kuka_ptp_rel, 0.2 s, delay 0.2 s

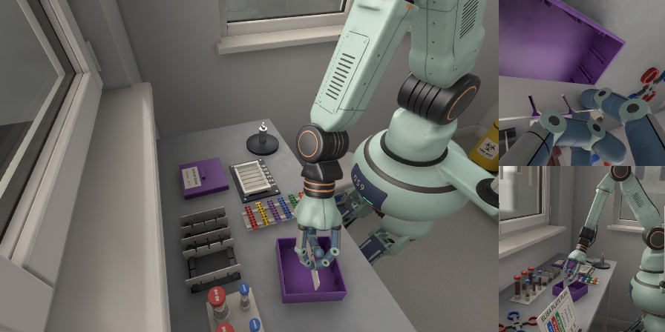R joints -11 21 134 92 26 -151, 363 190 90, 18 50 -85, 24 81 53, 13, tips 0 28 103, 7 3 146, -8 3 146. Torso joints 269. Base. Camera 565 369 595, -23 -68 -69, -95 32 -1

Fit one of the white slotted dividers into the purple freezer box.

PTP_REL {A1 -0.02, A2 0.23, A3 0.56, A4 2.96, A5 -0.04, A6 -3.33}
GRIP(0.0)
